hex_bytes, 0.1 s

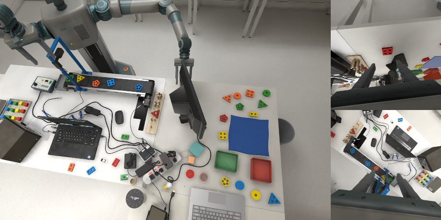R -675 720 632, 0 100 0, -93 0 -36, 80. L 20 1163 730, -7 72 -69, 99 0 -10, 78. Base. Camera 1265, -8 91 41, 100 9 0

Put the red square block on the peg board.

80080080080080080060F82181C8A1800800800642800800800
